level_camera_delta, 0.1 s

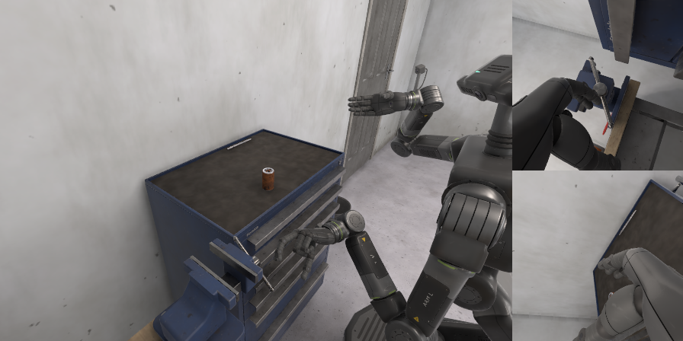R 361 234 889, -83 -15 -53, -55 34 76, 96, tips 15 -12 123, 21 106 124, 4 106 125, -13 107 122, -28 104 102. L 89 568 498, -49 47 -73, 75 65 -8, 78, tips 15 1 125, 24 -91 125, 6 -93 125, -10 -40 66, -22 -39 59. Camera 1478, 0 49 87, 100 1 0

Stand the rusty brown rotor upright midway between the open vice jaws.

R500500500 L481463535498513490493t500497500i500502500m500505500r500501501l500500500
